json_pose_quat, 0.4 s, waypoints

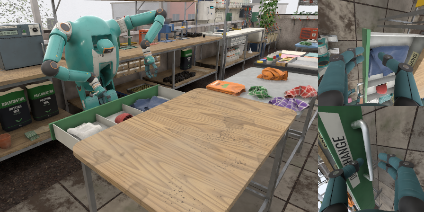R 341 -136 717, 69 9 -72, -72 1 -69, 34, tips 0 -26 146, 12 25 147, -12 25 146. L 365 253 852, 30 3 -95, 95 7 30, 32, tips 0 25 145, 12 -24 147, -12 -24 147. Base. Camera 1581 -898 1317, -65 65 -39, 71 70 -1
{"right": {"position": [0.341, -0.136, 0.717], "rotation": [0.294, -0.666, 0.646, -0.232], "gripper": 0.034, "thumb": [0.000, -0.026, 0.146], "index": [0.012, 0.025, 0.147], "middle": [-0.012, 0.025, 0.146]}, "left": {"position": [0.365, 0.253, 0.852], "rotation": [0.100, 0.672, 0.725, 0.113], "gripper": 0.032, "thumb": [0.000, 0.025, 0.145], "index": [0.012, -0.024, 0.147], "middle": [-0.012, -0.024, 0.147]}, "base": [0.000, 0.000, 0.000]}

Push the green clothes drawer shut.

{"right": {"position": [0.354, -0.135, 0.708], "rotation": [0.298, -0.664, 0.644, -0.236]}, "left": {"index": [0.012, -0.025, 0.147]}}
